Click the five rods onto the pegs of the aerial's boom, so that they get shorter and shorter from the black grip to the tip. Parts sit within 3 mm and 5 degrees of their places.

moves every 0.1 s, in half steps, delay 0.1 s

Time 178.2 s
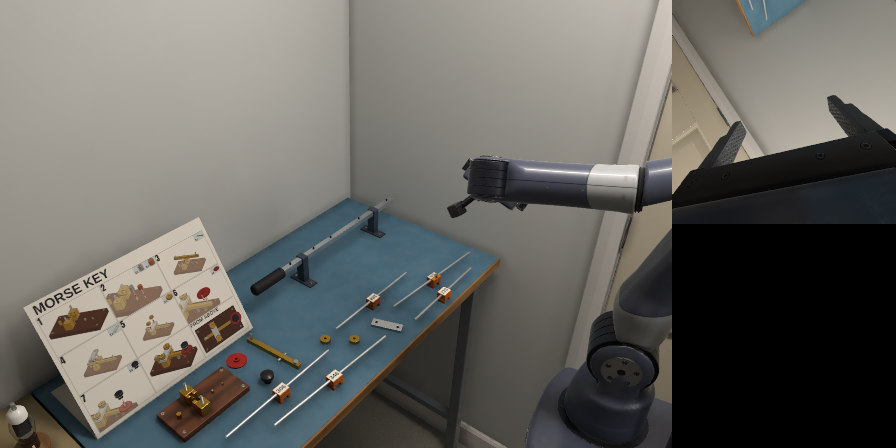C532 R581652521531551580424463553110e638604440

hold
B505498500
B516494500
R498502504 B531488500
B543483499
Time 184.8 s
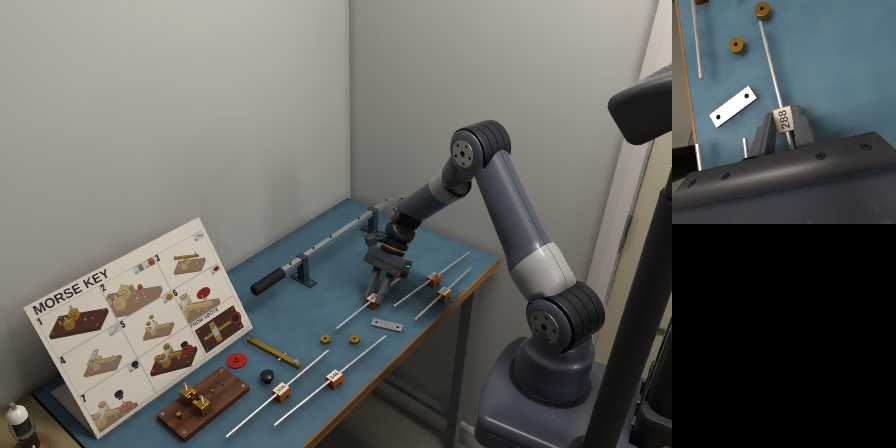C532 R518745542462582457425500566023e570630523

R498430514500510500500
R497416530500518500500
R494414552500530500500
R491420570500542500500
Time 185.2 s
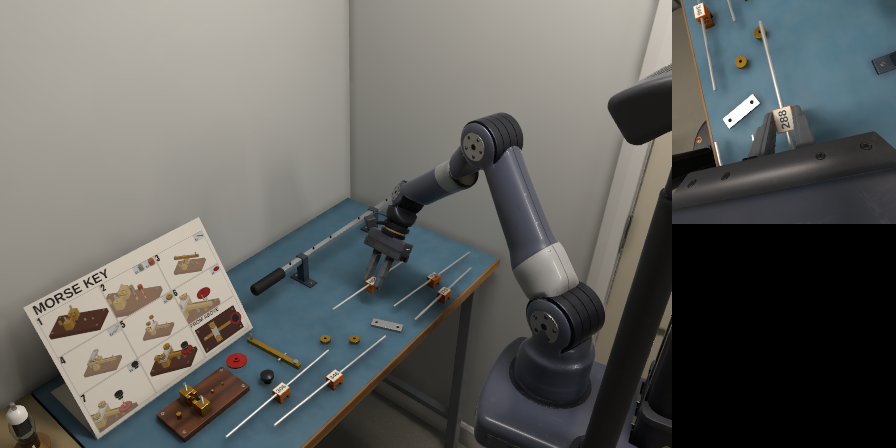C532 R518731546459582461431500572023e575624518

R491438577500548500500
R491450580500550500500
R491462580500548500500
R491472580500548500500
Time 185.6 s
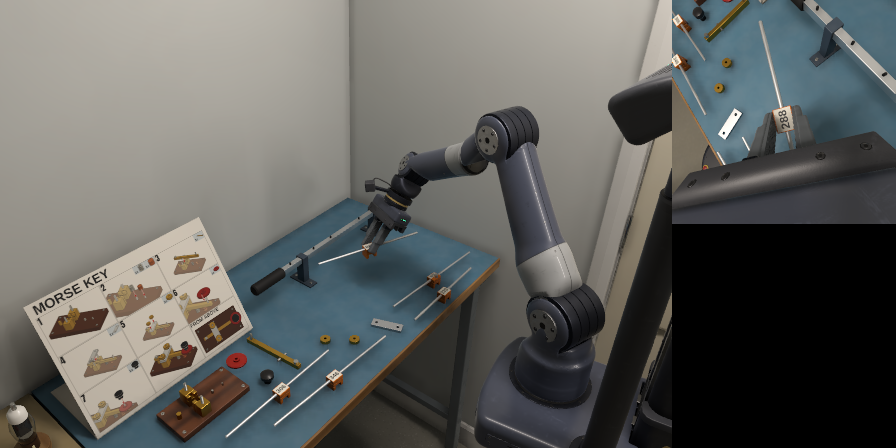C532 R516717563448583477460500591023e581620516

R491478580501548502500
R491482580501548502500
R493486580500548500500
R493490580500548500500
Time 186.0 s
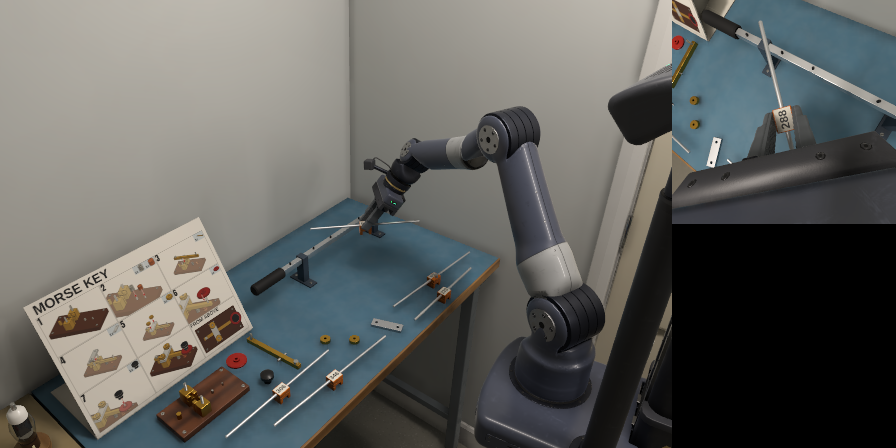C532 R514712581443582497495500600023e581621518

R493494580501548502500
R495498579503548500500
R496502581502548499500
R495506576500548500500
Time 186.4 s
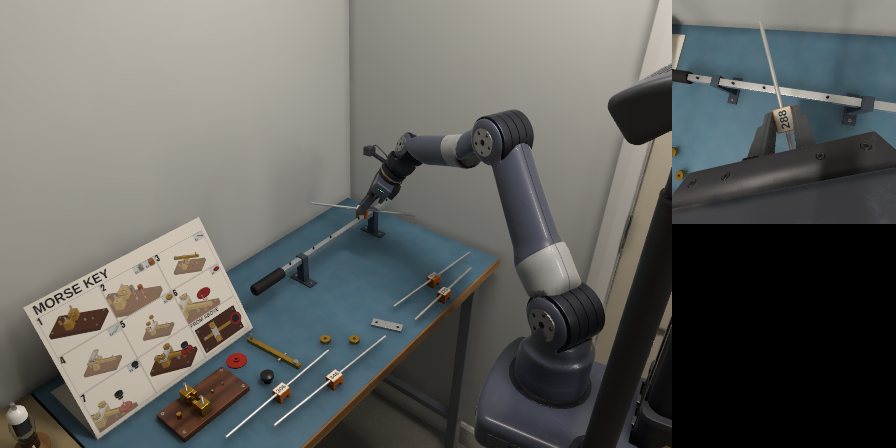C532 R512711599446583517531500595023e579624522

R497512565500542500500
R498518554501534502500
R499522538501524502500
R501522522500514500500
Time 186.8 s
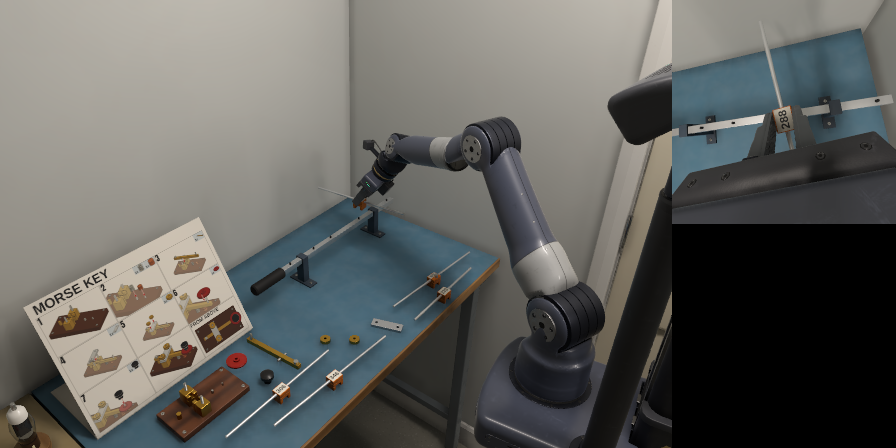C532 R512714614454583533559500581023e575630527

R502512509500508500500
hold
hold
hold
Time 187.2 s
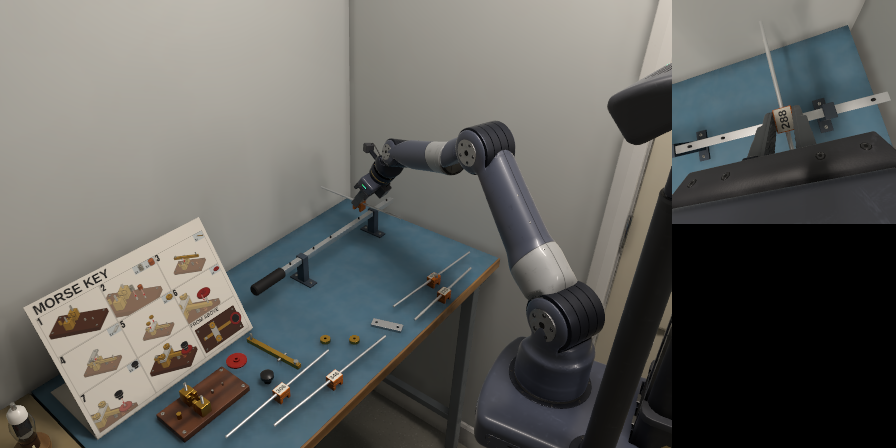C532 R511717618457583536565500576023e574633529

R500514497
R500526497
R500530497
R502526499
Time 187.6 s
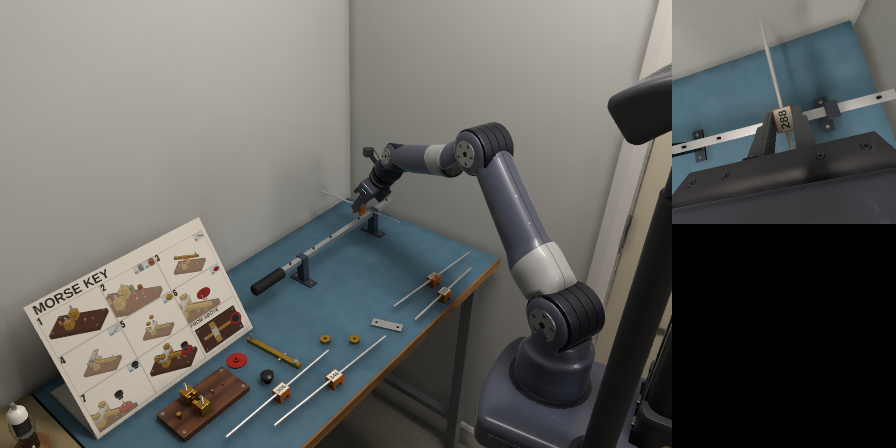C532 R511721617457583536565500576023e574634529

R502522499
R502516499
R500514497
R500514497
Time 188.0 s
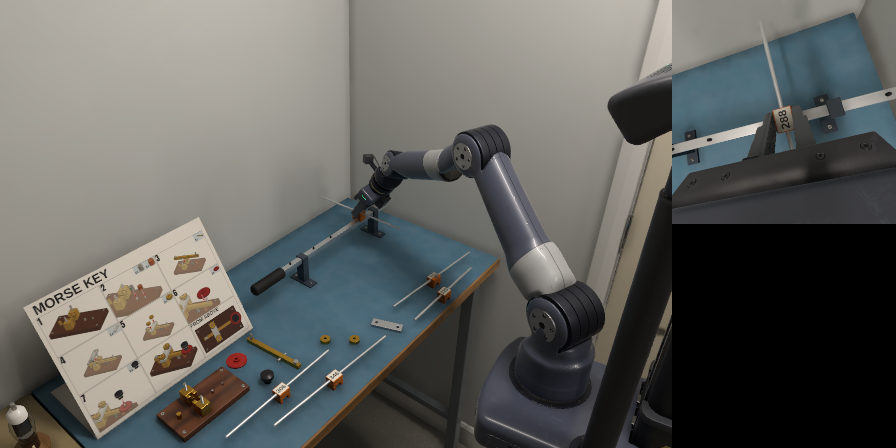C532 R511726617457583536565500576023e573636531

R502514499
R502512499
R502506499
hold
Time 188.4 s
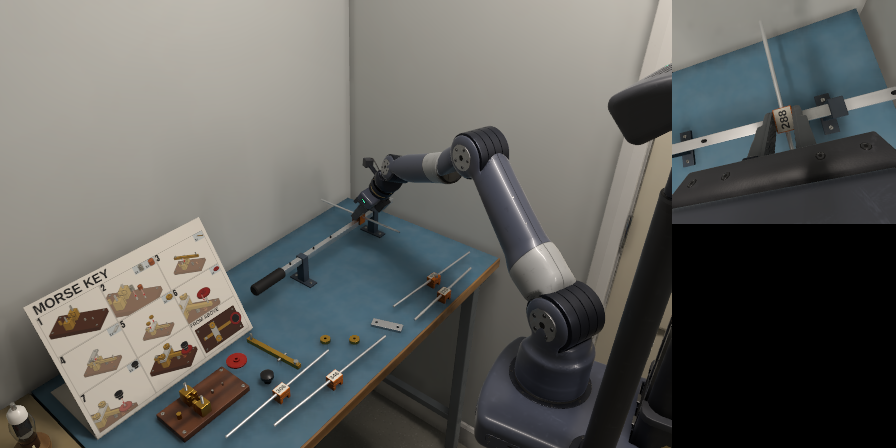C532 R511728617457582537565500576023e572637532

hold
R503512498
R503518498
R502526499
R502534499
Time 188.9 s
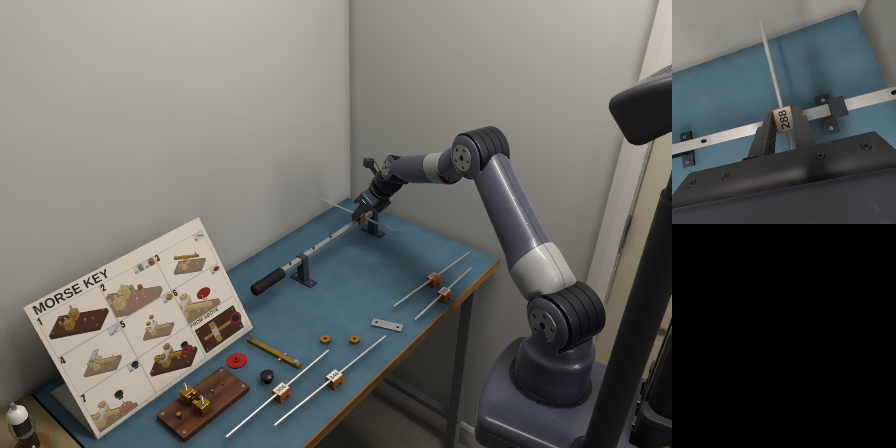C532 R511728617456582537565500576023e572637532

R500534497
R500532497
R500524497
R502514496
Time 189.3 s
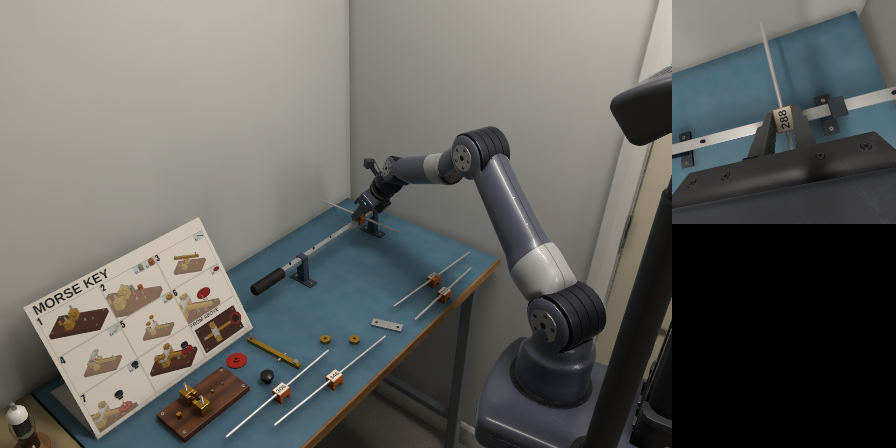C532 R511728617456581538565500576023e572637532

R502506496
R502500496
R503496498
R503494498
